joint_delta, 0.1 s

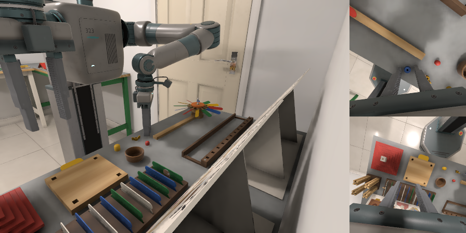R joints 122 76 -110 125 -77 95 -132, 443 -421 213, 0 0 -100, 0 100 0, 50. L joints 91 5 -108 121 -99 74 148, 388 -55 13, 0 0 -100, 52 -86 0, 41. Torso joints 658. Base. Camera 809 -586 356, -45 81 -39, 87 49 2

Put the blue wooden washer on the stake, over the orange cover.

R501499501499502502500500 L503500500503499500503460 T499 B500500500
